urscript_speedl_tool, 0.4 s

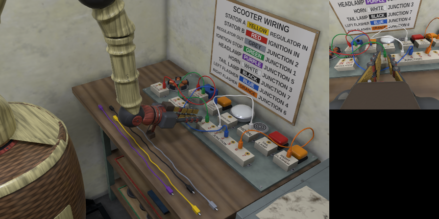R 112 721 1015, 78 38 50, 53 5 -85, 21. Base. Camera 806, 0 56 83, 100 0 0

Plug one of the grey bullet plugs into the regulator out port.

speedl(in_tool([0.027, -0.035, -0.117, -0.25, -0.45, 0.47]), a=5)
rq_move(214)
set_base([0.000, 0.000, 0.000])
